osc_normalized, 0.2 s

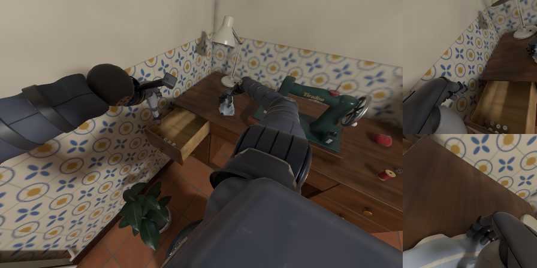R 397 -773 775, 1 -1 -100, 95 -31 1, 51, tips 15 15 124, 21 80 125, 4 82 125, -12 81 122, -28 83 109. L 431 -283 1048, 6 -22 -97, -68 70 -20, 96, tips 15 12 123, 21 -106 124, 4 -106 125, -13 -107 122, -28 -104 102. Camera 95 -63 1348, 37 -53 -76, -82 -58 0

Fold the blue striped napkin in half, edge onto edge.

[-0.016, 0.005, -0.001, 0.000, 0.000, 0.000, -0.62, 0.005, -0.034, -0.001, 0.000, 0.000, 0.000, 0.000, -0.002, 0.003, 0.000, 0.000, 0.000, 0.006, 0.001, 0.001, 0.000, 0.000, 0.000, 0.000, 0.000, 0.000, -1.00, 0.000, 0.000, 0.000, 0.000, 0.000, 0.000, 0.000, 0.000, 0.000, 0.000, 0.000, 0.000, 0.000, 0.000, 0.000]
